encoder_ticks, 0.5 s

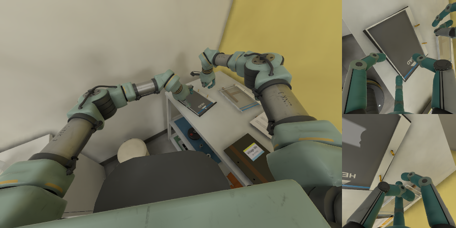R joints 94 24 -118 48 -114 81 -118, 699 -345 844, 20 -28 -94, 50 -79 35, 19, tips 0 24 110, 12 7 147, -12 7 147. L joints 77 1 -86 74 -133 65 1, 593 -179 857, 34 -49 -80, 43 -68 59, 66, tips 0 42 146, 36 -20 147, -36 -20 147. Torso joints 309. Base. Head -8 51. Camera 103 -12 1338, 62 -9 -78, -14 -99 0
3113,2325,710,2599,751,2973,702,19,0,24,110,12,7,147,-12,7,147,2929,2063,1072,2895,530,2788,2062,66,0,42,146,36,-20,147,-36,-20,147,309,0,0,2048,1956,2627

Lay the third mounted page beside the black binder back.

3114,2446,809,2728,827,2991,975,63,0,-40,147,34,20,147,-35,20,146,2971,2016,1028,2786,499,2715,1924,120,0,68,147,59,-34,146,-59,-34,146,309,0,0,2048,1956,2627
